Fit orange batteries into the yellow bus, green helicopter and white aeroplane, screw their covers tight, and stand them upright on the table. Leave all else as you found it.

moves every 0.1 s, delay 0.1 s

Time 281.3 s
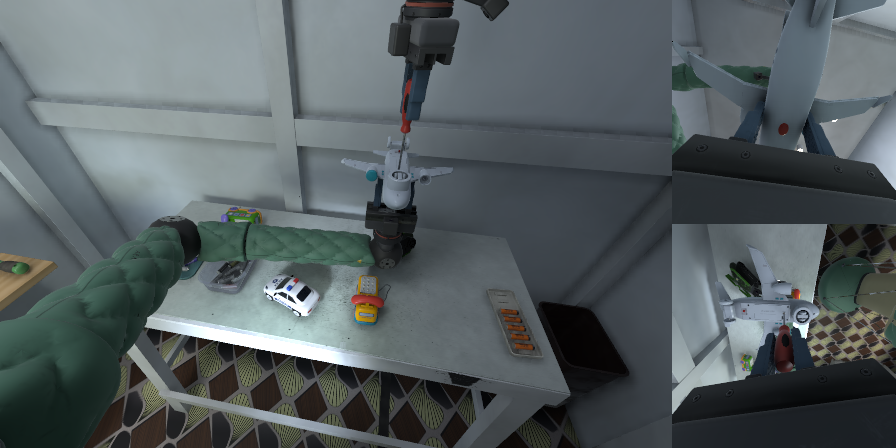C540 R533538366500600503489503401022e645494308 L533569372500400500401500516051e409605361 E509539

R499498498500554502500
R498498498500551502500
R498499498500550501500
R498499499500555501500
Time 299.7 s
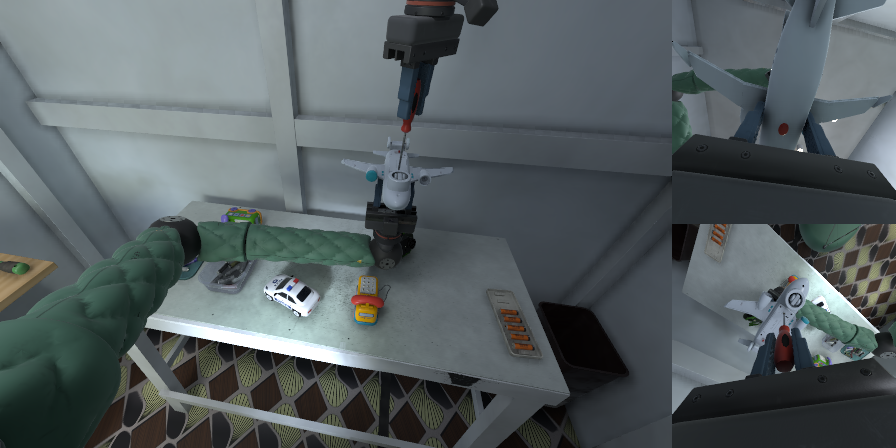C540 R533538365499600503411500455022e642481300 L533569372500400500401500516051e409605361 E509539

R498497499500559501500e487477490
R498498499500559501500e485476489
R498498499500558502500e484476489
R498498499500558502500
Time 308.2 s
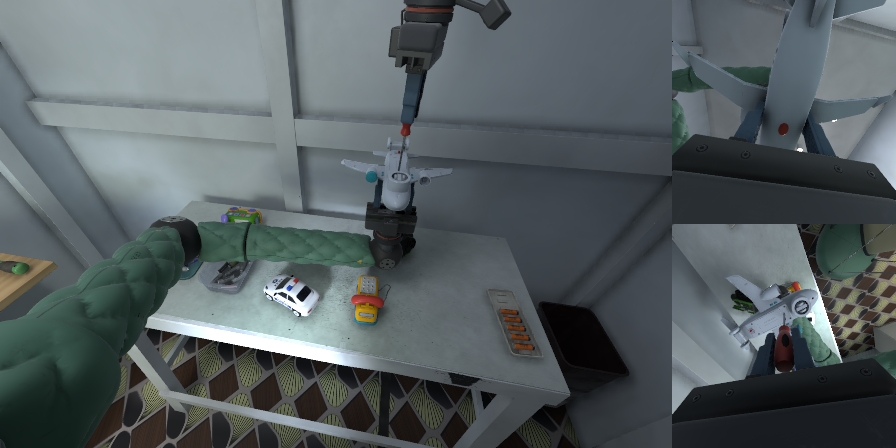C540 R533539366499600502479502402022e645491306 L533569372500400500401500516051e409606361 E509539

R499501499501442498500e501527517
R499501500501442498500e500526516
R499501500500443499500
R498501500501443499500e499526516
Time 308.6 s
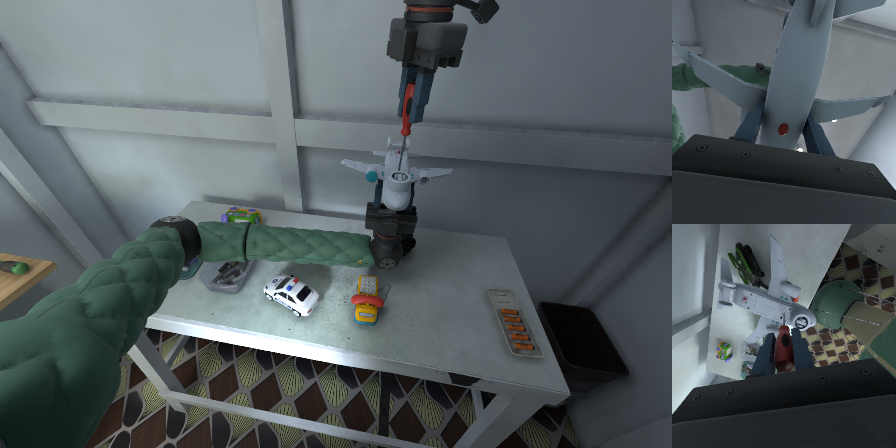C540 R533539366499600502560502420022e646501311 L533569372500400500401500516051e409605361 E509539

R498501499501444498500
R498501499501444498500e498523514
R498501499501443499500
R498501499501444499500e498524513
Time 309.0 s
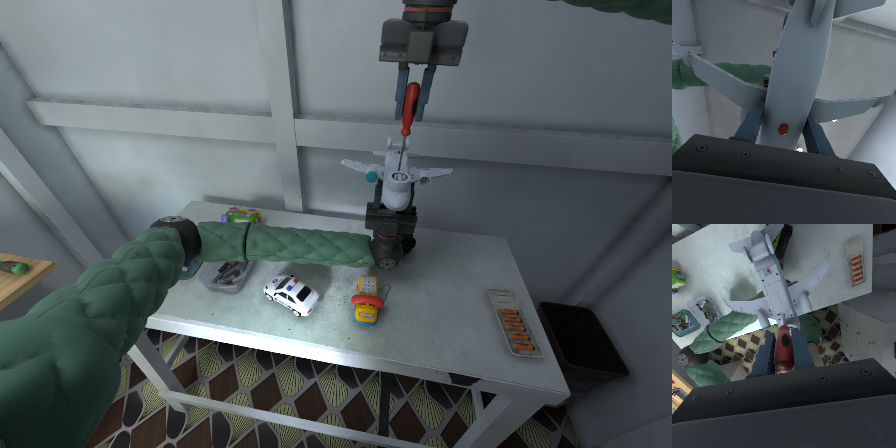C540 R533539366499600502600501491022e646509316 L533569372500400500401500516051e409605361 E509539

R498501499501444498500
R498501499501455499500e497519511
R499501499500477500500
hold
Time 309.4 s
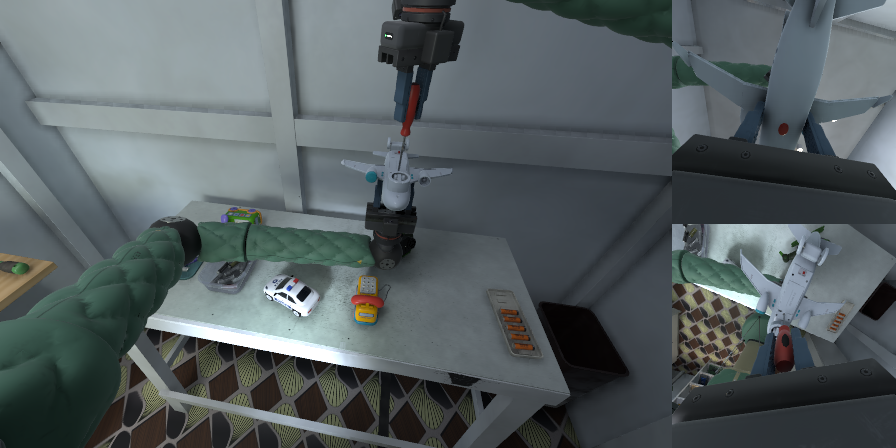C540 R532539366499600502587500549022e645514318 L533570372500400500401500517051e409606361 E509539

hold
hold
R499493499
R500485498
R505475493501501500500
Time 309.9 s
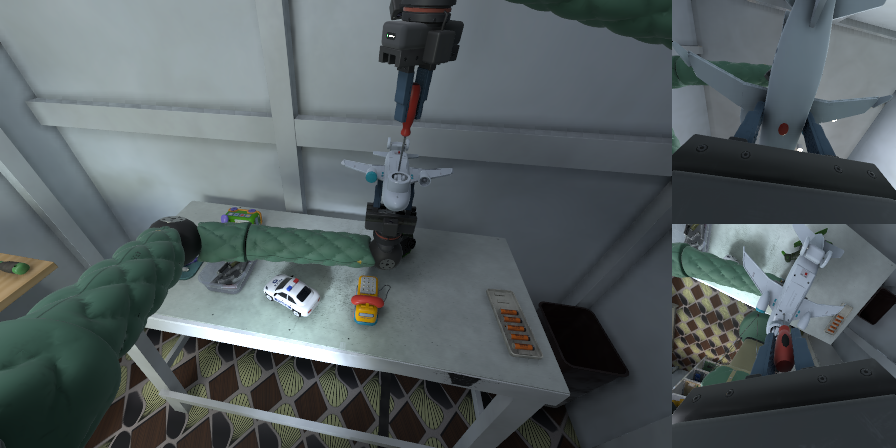C540 R532538366499600502587500549022e645514318 L533569372500400500401500516051e409605361 E509539

R513471487502503500500e509480483
R529482476504505500500e527480465
R543495465506508501500e542496455
R550505461506509501500e547512454
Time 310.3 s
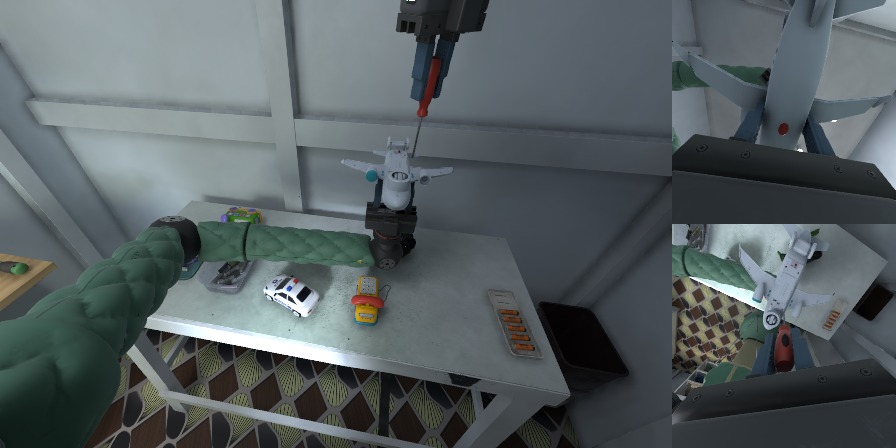C540 R542530359499600507590498544022e657507304 L533569371500400500401500516051e409605361 E509539

R551506462506510501500e546518452
R549510466506510501500e543522451
R546517471506510501500e540531454
R537531486506510501500e532537466
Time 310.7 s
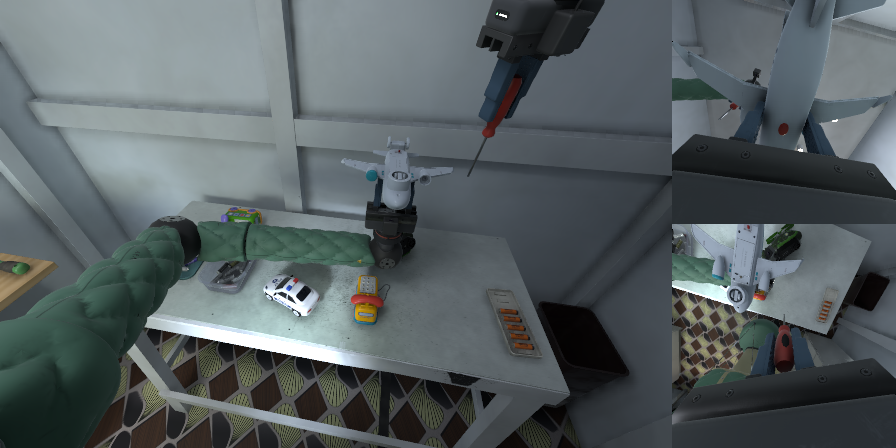C540 R563534344498599517595497530022e675515282 L533569372500400500401500516051e408605362 E509539

R528546503506511501500e523536476
R521555515507510501500
R517557520507510501500
R515556520507510501500
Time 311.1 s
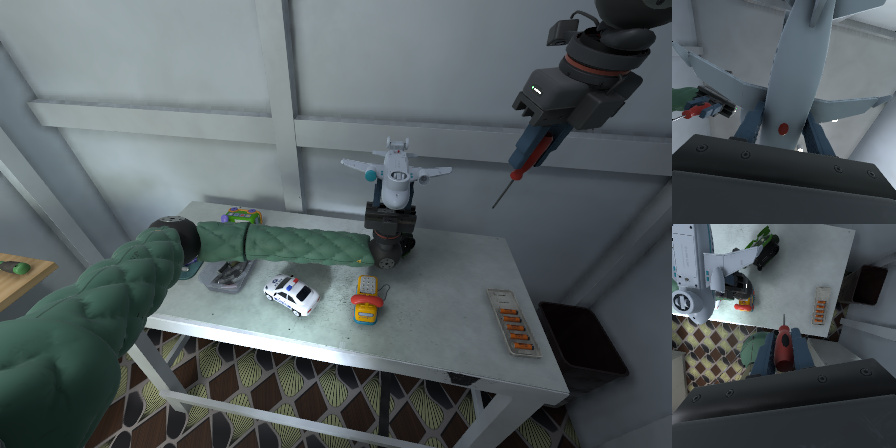C540 R575555346500596527599496515022e684530273 L533569372500400500401500516051e408605362 E509539

R516556520507509500500e509530492
R516555520507509500500e507526493
R515555520507509501500
R515556520507509501500
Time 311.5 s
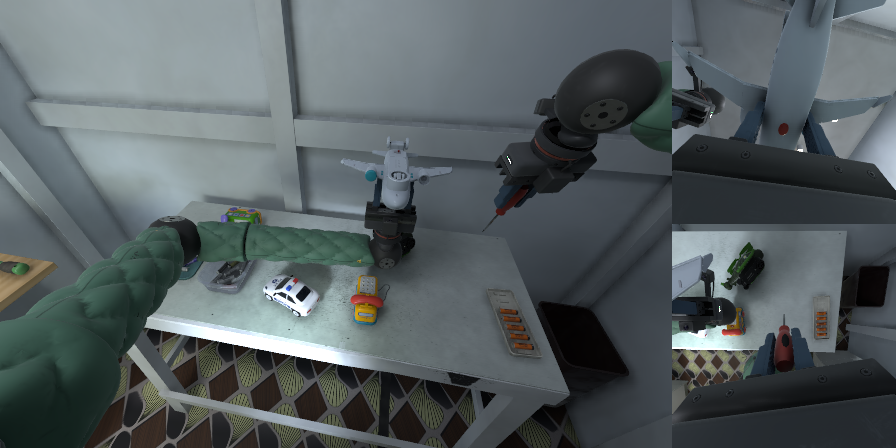C540 R583580355503593535600497500022e687542269 L533569372500400500401500516051e408605362 E509539

R515556519507509501500
R514559515510509501500
R511558508514508500500e505528491
R507555497519506498500
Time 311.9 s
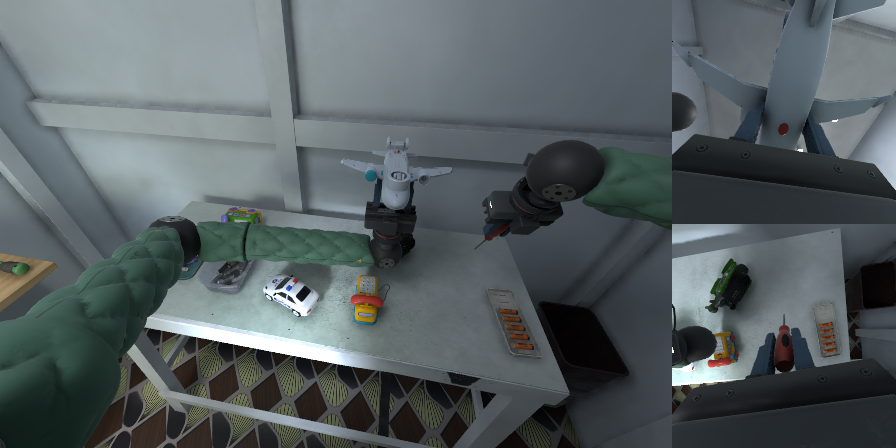C540 R590605363507588546599499487022e689554265 L533569372500400500401500516051e408605361 E509539

R502550487522504497500
R499544480523502496500
R495536476522501496500
R494532474522500496500
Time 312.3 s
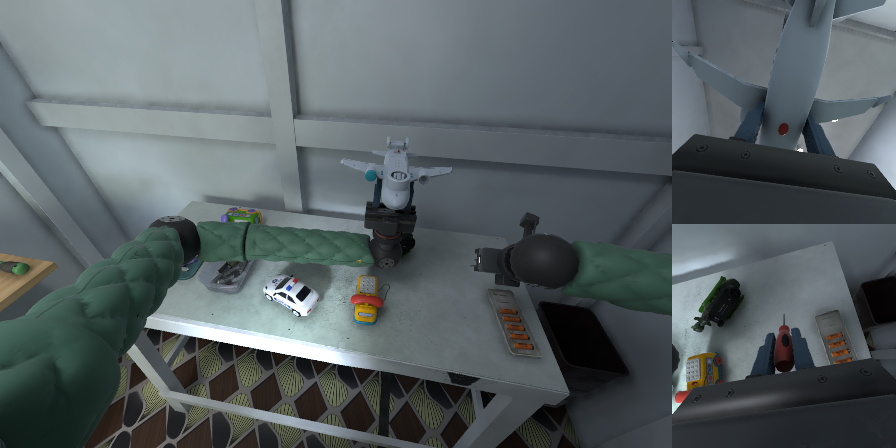C540 R591626357514569571598500481022e691568257 L533569372500400500401500516051e408605362 E509539

R494530474522500496500
R494529473522500496500
R493528472522500495500e496533495
R493528471523500495500e494534498
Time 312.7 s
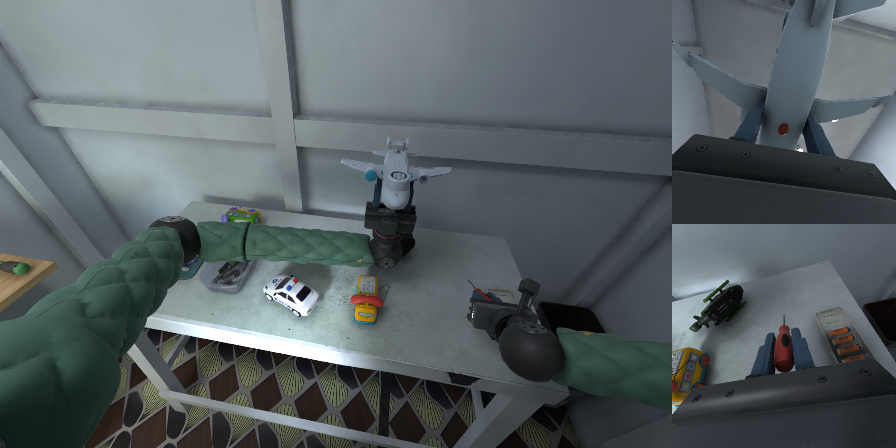C540 R589640346517543589598500481022e690582252 L533569372500400500401500516051e408605362 E509539

R493529470524500495500e491538500
R493533470523500496500e488540502
R493537472521500496500e485541506
R495535480515499497500e486533507
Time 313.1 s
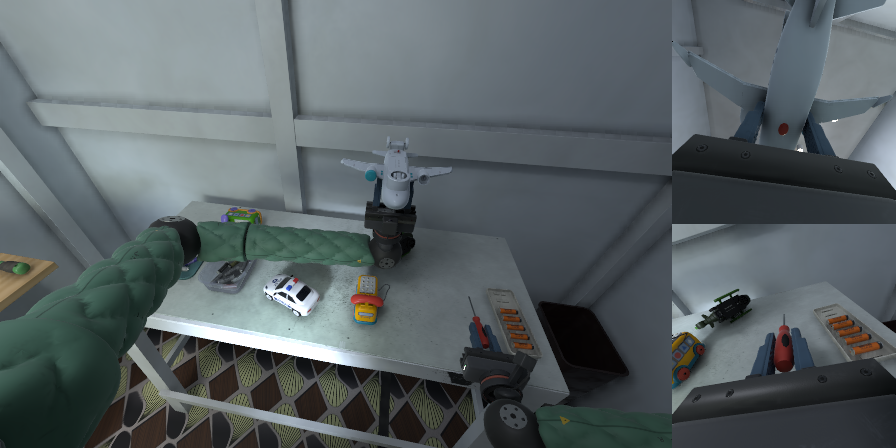C540 R586655333519510598598500481022e685600252 L533569372500400500401500516051e408605362 E509539

R497529491507499498500e490521507
R498517497
hold
hold
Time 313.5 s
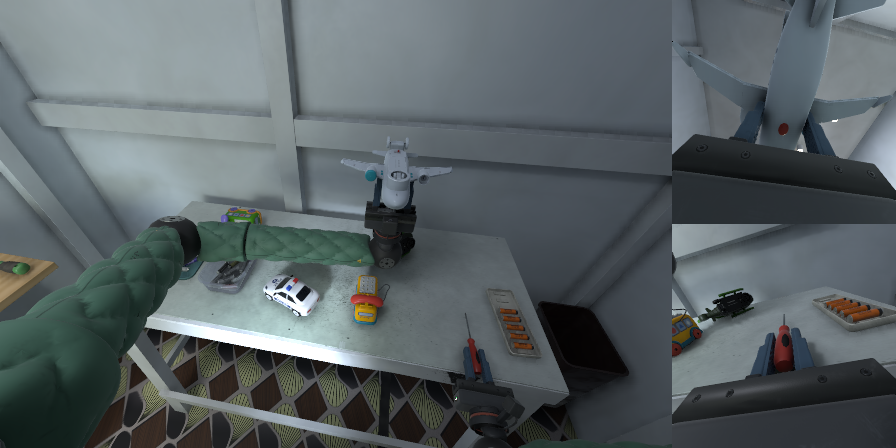C540 R585666329518500598598500482022e683605254 L533569372500400500401500516051e408605362 E509539

hold
hold
hold
hold
R499498501
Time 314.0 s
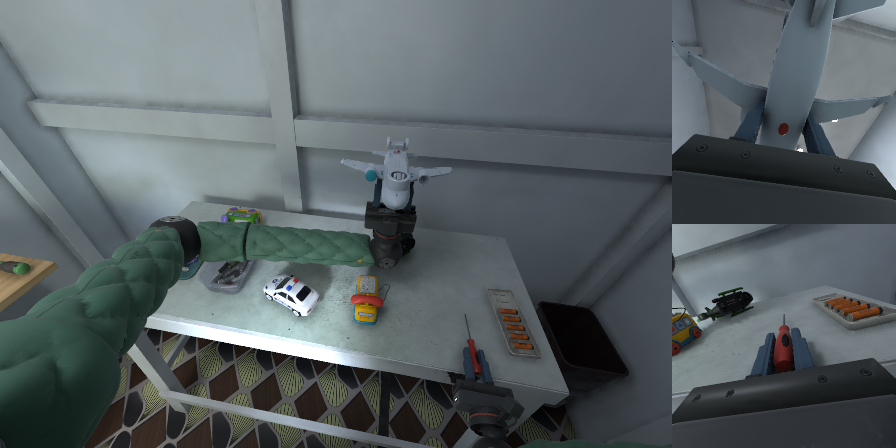C540 R585666329518500598598500482022e683605254 L533569372500400500401500516051e408605362 E509539

hold
hold
hold
R499500499
R499502500
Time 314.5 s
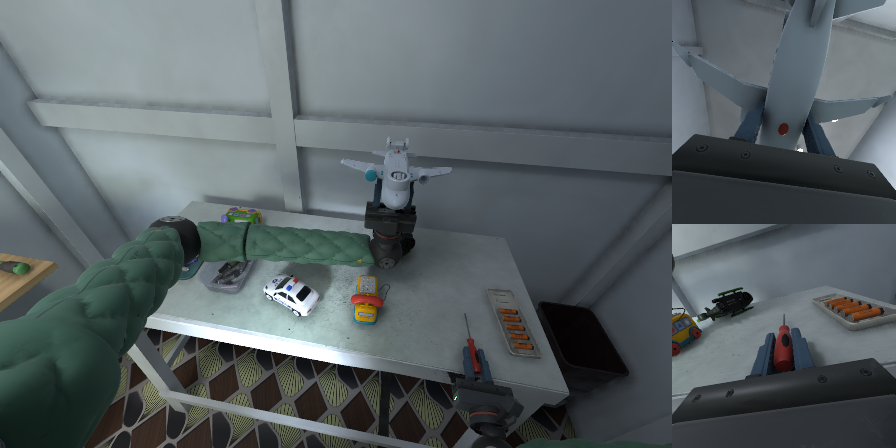C540 R585666330519500598598500481022e683605254 L533569372500400500401500516051e408605362 E509539

R500503500501500500500
R500504500
R500503499
R499501499
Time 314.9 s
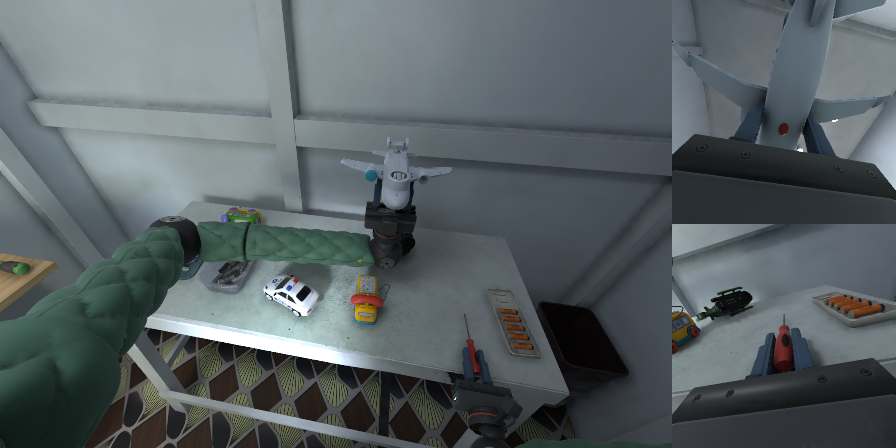C540 R586668330518500598598500482022e682606254 L533569372500400500401500516051e408605362 E509539

hold
hold
R499499499500500500520
hold
hold
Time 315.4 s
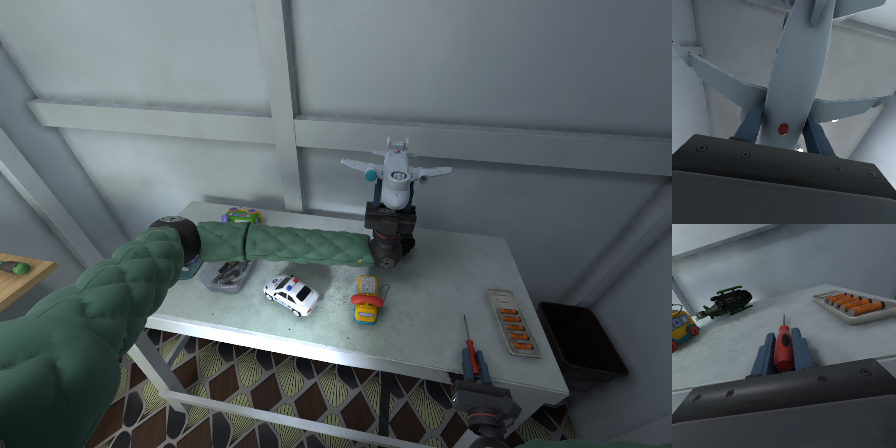C540 R586668330518500598598500482025e682606254 L533569372500400500401500516051e408606362 E509539

hold
hold
hold
R500484500
R500469503498500500500
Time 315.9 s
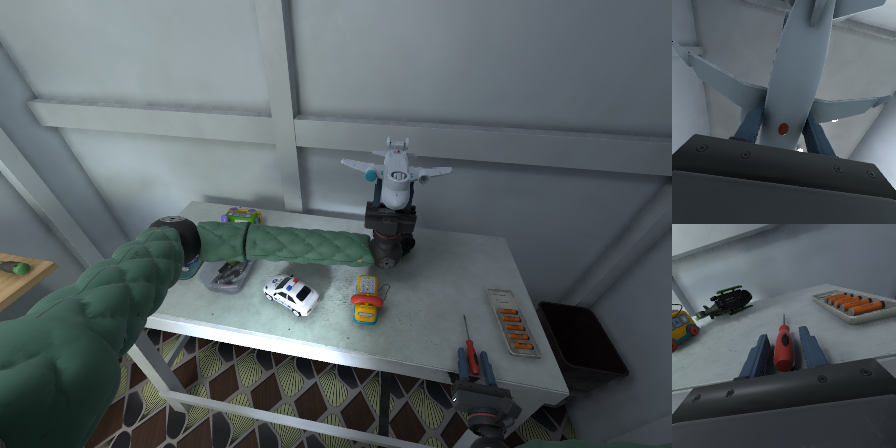C540 R586668330518500598598500482042e683605253 L533569372500400500401500516051e408605362 E509539

R501458513491500502497e513469497
R503454523483500503484e515459498
R504458529479500504500e514457499
R505464529477500504500e511459501
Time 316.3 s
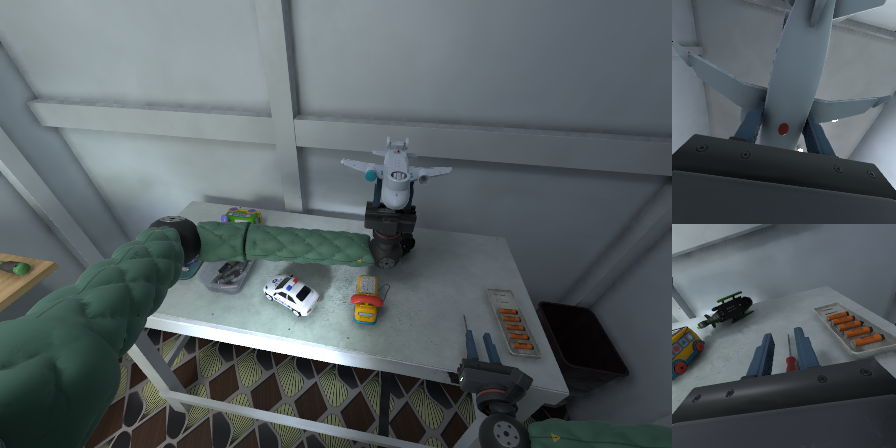C540 R587650337518517597598500481026e688590252 L533569372500400500401500516051e408605362 E509539

R505466529477500504488e508461505
R504467527477500504500e505463509
R504469526478500504500
R504468526478500504500
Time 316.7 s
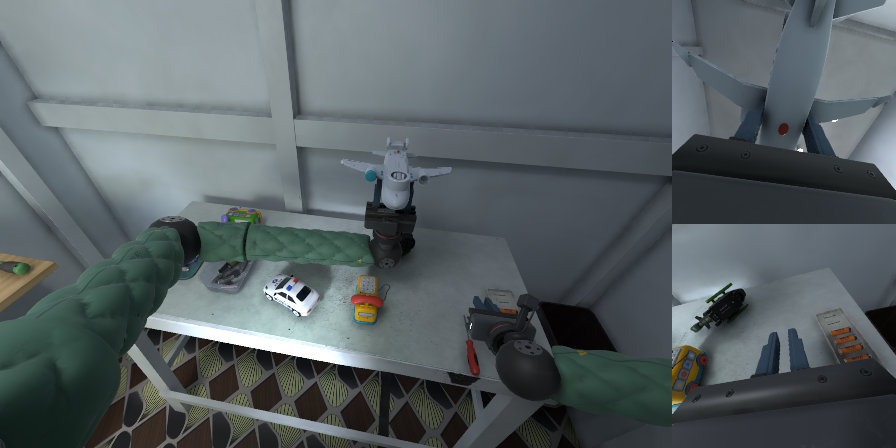C540 R590637350516550585598500481014e691574254 L533569372500400500401500516051e408606362 E509539

R504468526477500504500
R503466525477501505500
R502459522477506508500
R501451515479513510500e491470529
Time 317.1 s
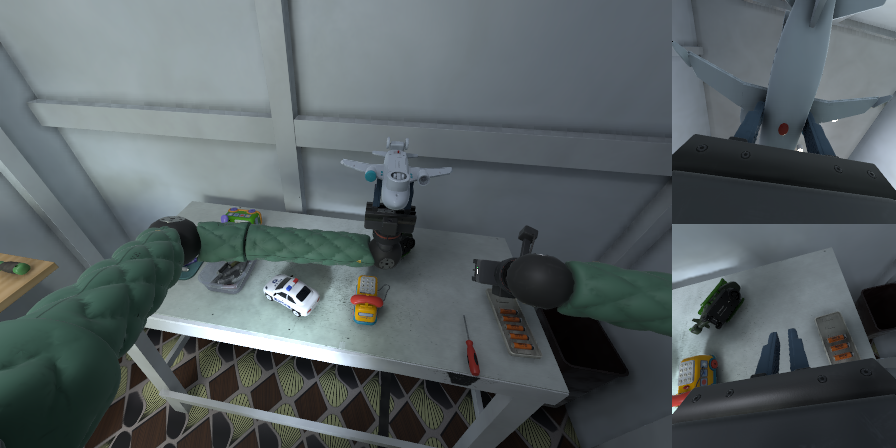C540 R592622361513576564598501480014e690561262 L533569372500400500401500516051e408606362 E509539

R497444500485525512500e491472528 Le504500501
R493442484492536513500e491477524 Le504502501
R490442473497544514500e490480522
R489444468500547513500e491480520
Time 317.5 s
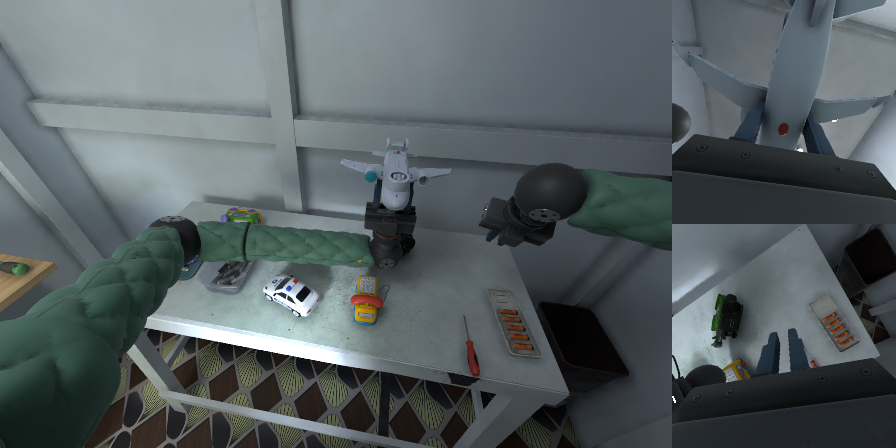C540 R591598360518589543580512442014e687549271 L533569372500400500401500516051e408605361 E509539

R488444465501549513500e491479519
R487445466501549512500e490479520
R483450472501548512500e486478524
R477455480501549512500e483478529
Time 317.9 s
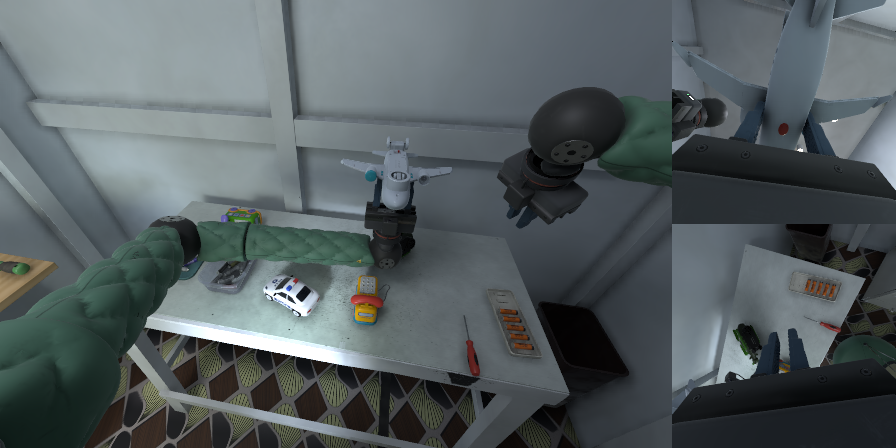C540 R586575346526592528519524405014e683539279 L533569372500400500401500516051e408605362 E509539

R468465494501548512500e477479537
R458473507501549512500
R451480519501549512500
R446485526502548512500
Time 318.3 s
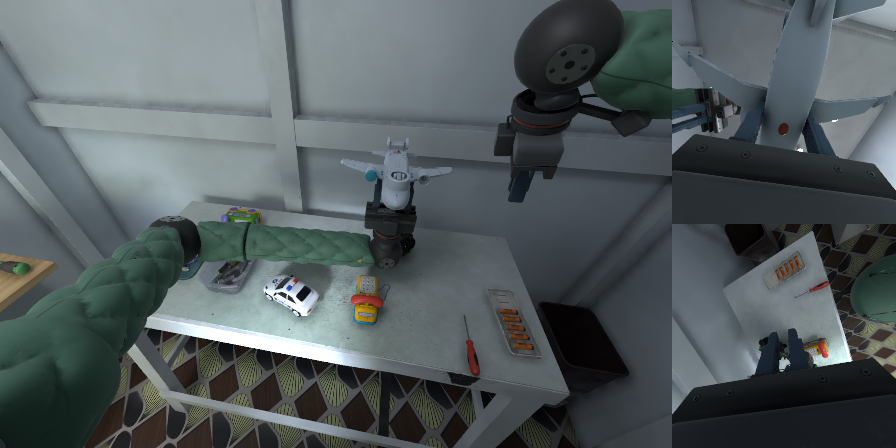C540 R571561346523597512448523418014e670530297 L533569372500400500401500516051e408605362 E509539

R444488529502548513500e462489544
R443488529502547513500e463489539
R444489529503546512500e465478530
R445494530503546512500e465474525
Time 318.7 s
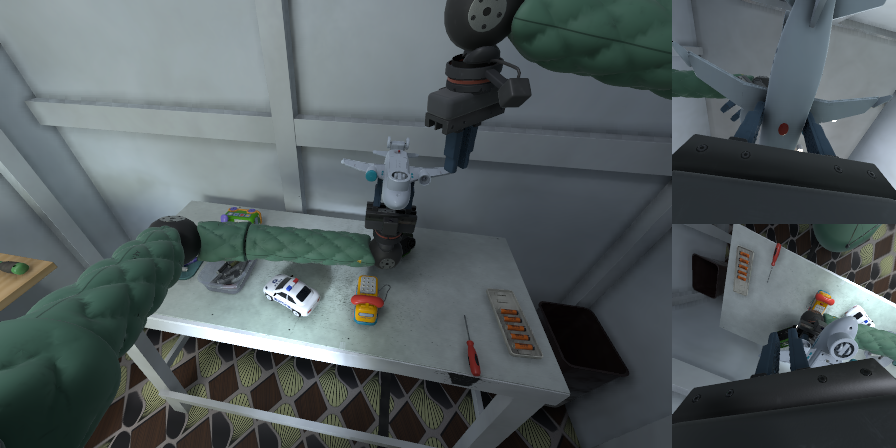C540 R547555359509600502404510473014e655521312 L533569372500400500401500516051e409605361 E509539

R457504524502536510500e475488519
R475517514501520506500e487506514
R491519505501508503500e496513508
R499511501e499512505
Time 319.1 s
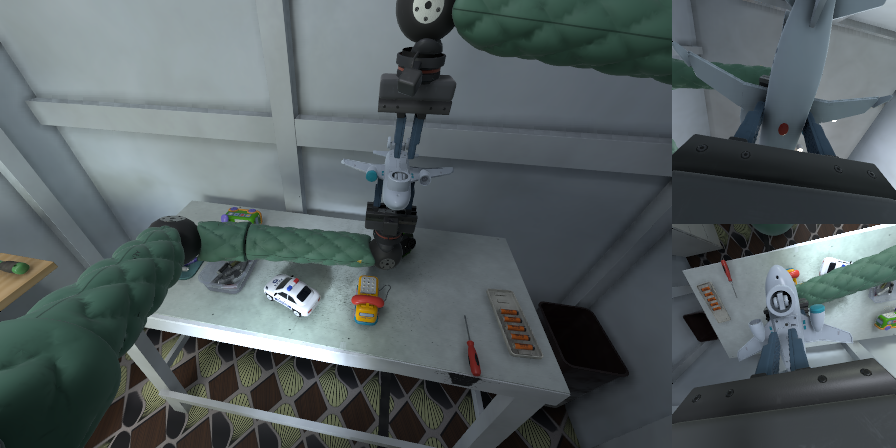C540 R533559367499600502401499517014e648518318 L533569372500400500401500516051e409605361 E509539

hold
hold
hold
hold
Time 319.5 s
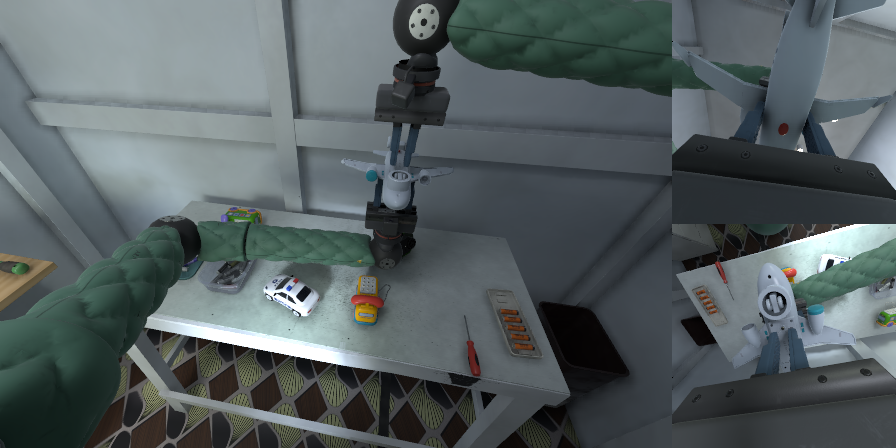C540 R532561368499600502402498517014e648519318 L533569371500400500401500516051e409605361 E509539

hold
R500499498
hold
hold
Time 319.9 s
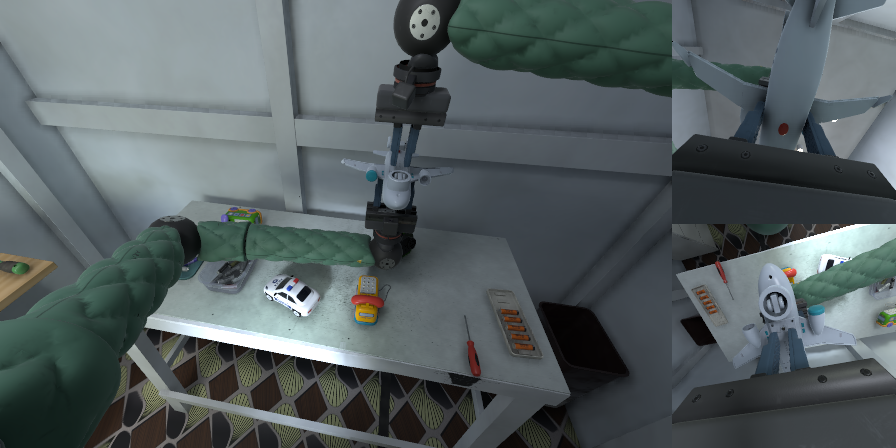C540 R533561367499600502402498517014e648519318 L533569372500400500401500516051e409605361 E509539

hold
hold
hold
R499499499
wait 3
R498504499
R498509499501499499500
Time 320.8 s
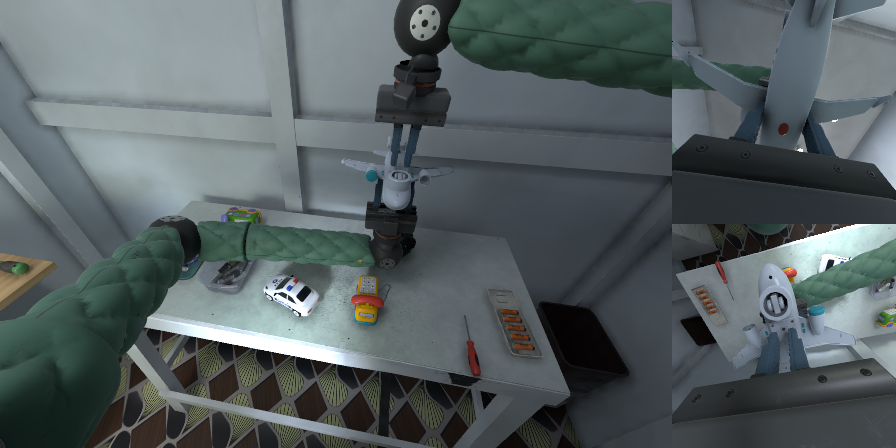C540 R532562367499600502402498517014e648519318 L533569372500400500401500516051e409605361 E509539

R498509499
R499506499
R499502499
R499500499500500500486
